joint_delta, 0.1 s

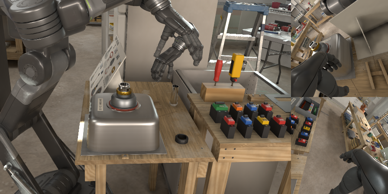R joints 83 44 -68 104 -122 88 -125, 529 -186 392, 0 0 -100, 100 0 0, 96, tips 15 -12 123, 21 106 124, 4 106 125, -13 107 122, -28 104 102. L joints 81 45 -102 84 -56 77 76, 403 204 179, -1 0 -100, 68 74 -1, 55, tips 15 -12 125, 21 -82 125, 4 -82 126, -13 -83 122, -27 -85 110. Torso joints 375. Base. Camera 675 -995 623, -25 88 -41, 95 30 7

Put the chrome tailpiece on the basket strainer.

R500500500499500500500500 L467575511460523423555501t500500500i500500500m500500500r500500500 B500500500
